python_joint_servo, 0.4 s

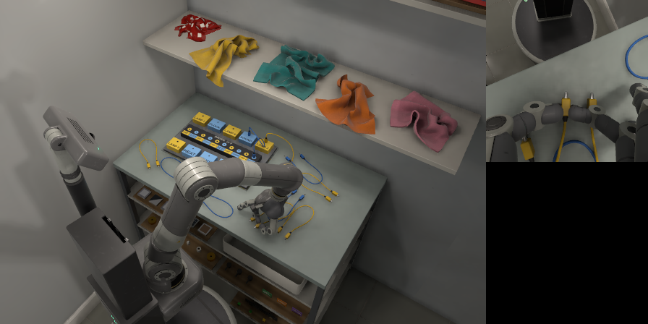R joints 30 16 17 112 -24 85 -114, 440 -79 16, -29 17 -94, 26 96 9, 6, tips 0 -17 157, 30 99 175, 0 12 159, -30 104 171. Torso joints 533. Base. Camera -233 -691 1381, 46 48 -74, 73 -69 0
arm.servo_j([0.525, 0.275, 0.296, 1.952, -0.411, 1.488, -1.990])
arm.gripper.move(0.006)
arm.move_thumb(0.000, -0.017, 0.157)
arm.move_index(0.030, 0.099, 0.175)
arm.move_middle(0.000, 0.012, 0.159)
arm.move_ring(-0.030, 0.104, 0.171)
torso.move(0.533)
base.move(0.000, 0.000, 0.000)

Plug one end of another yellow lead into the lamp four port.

arm.servo_j([0.510, 0.176, 0.299, 1.877, -0.431, 1.637, -1.962])
arm.gripper.move(0.000)
arm.move_thumb(0.000, -0.009, 0.153)
arm.move_index(0.030, 0.097, 0.176)
arm.move_middle(0.000, 0.000, 0.153)
arm.move_ring(-0.030, 0.097, 0.176)
